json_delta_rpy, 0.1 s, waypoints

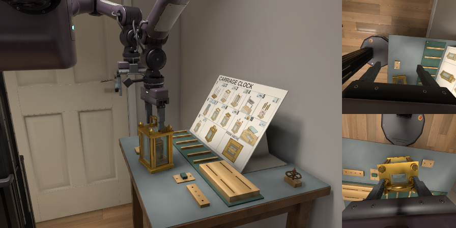R 359 3 157, 1 0 -100, -23 97 0, 70. L 330 230 222, 0 0 -100, 100 1 0, 91. Base. Camera 168 -739 411, 30 91 -28, 95 -32 0

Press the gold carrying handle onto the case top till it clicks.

{"right": {"position": {"x": -0.7, "y": -0.8, "z": -8.7}, "rotation": {"roll": -0.3, "pitch": 0.3, "yaw": -0.8}, "grip": 0.55}, "left": {"position": {"x": 0.8, "y": 0.6, "z": -0.4}, "rotation": {"roll": 0.1, "pitch": 0.2, "yaw": 0.5}}, "base": {"forward": -0.1, "left": -0.1, "turn_left": 0.0}}
